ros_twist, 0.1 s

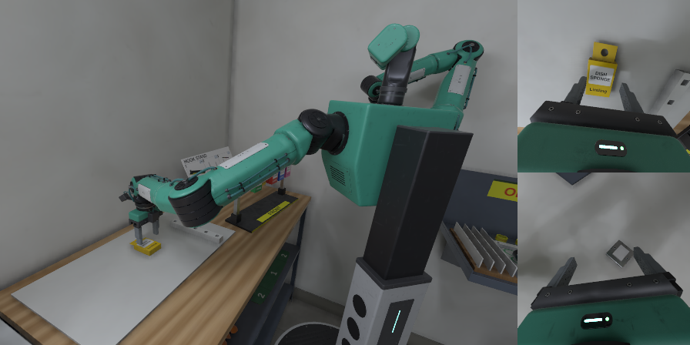R 362 -284 552, 25 -78 -57, 25 63 -74, 110. L 254 762 60, 2 1 -100, 78 -63 1, 64. Base. Camera -608 605 608, 91 -27 -31, -25 -96 9

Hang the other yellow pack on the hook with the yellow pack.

right_twist: {linear: {x: 0.000, y: 0.000, z: 0.000}, angular: {x: 0.00, y: 0.00, z: 0.00}}
right_gripper: {position: 0.110}
left_twist: {linear: {x: -0.008, y: 0.007, z: -0.001}, angular: {x: 0.00, y: 0.00, z: 0.00}}
left_gripper: {position: 0.064}
cmd_vel: {linear: {x: 0.000, y: 0.000}, angular: {z: 0.00}}
